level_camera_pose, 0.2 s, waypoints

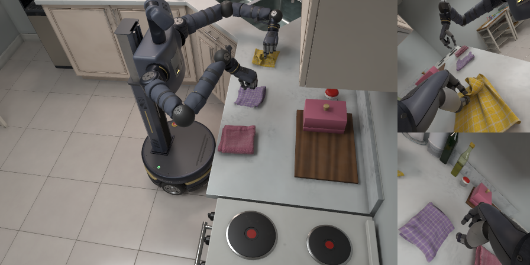R 110 1159 1215, 5 100 -1, 99 -5 -13, 12, tips 15 28 125, 15 66 126, 7 44 74, -10 40 66, -22 39 60. L 233 1256 1550, -11 94 -33, 29 35 89, 0, tips 15 -38 124, 16 -54 125, 7 -44 65, -10 -43 58, -22 -41 52. Base. Camera 2196, -9 77 64, 99 11 0
R528790554505600499599495487012t500500500i500500500m500500500r500500500l500500500 L558814638489594467529535589000t500500500i500500500m500500500r500500500l500500500 B500500500

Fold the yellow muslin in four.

Rt500499500l501500500 L558814638489594469530533590014t500513501i499485501m500500505r500501505l500501504
